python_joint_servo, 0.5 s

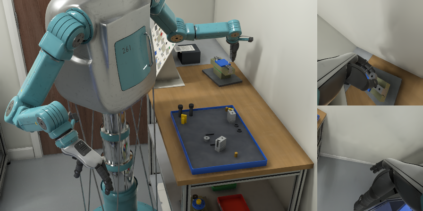R joints -22 29 46 124 53 -83 -15, 287 -482 1093, 0 0 -100, 100 0 0, 96, tips 15 -12 123, 21 106 124, 4 106 125. L joints 0 40 31 71 -1 -85 79, 239 724 988, 1 0 -100, 40 -92 1, 18, tips 15 -30 124, 24 -63 126, 6 -63 125. Torso joints 514. Base. Camera 910 -1150 1888, -44 73 -52, 86 51 -1
right.servo_j([-0.390, 0.504, 0.801, 2.156, 0.923, -1.447, -0.262])
right.gripper.move(0.096)
right.move_thumb(0.015, -0.012, 0.123)
right.move_index(0.021, 0.106, 0.124)
right.move_middle(0.004, 0.106, 0.125)
left.servo_j([0.003, 0.705, 0.535, 1.236, -0.024, -1.482, 1.377])
left.gripper.move(0.018)
left.move_thumb(0.015, -0.030, 0.124)
left.move_index(0.024, -0.063, 0.126)
left.move_middle(0.006, -0.063, 0.125)
torso.move(0.514)
base.move(0.000, 0.000, 0.000)

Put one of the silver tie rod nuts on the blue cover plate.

left.servo_j([0.033, 0.713, 0.568, 1.117, -0.064, -1.475, 1.461])
left.gripper.move(0.003)
left.move_thumb(0.016, -0.039, 0.122)
left.move_index(0.023, -0.057, 0.124)
left.move_middle(0.006, -0.059, 0.124)
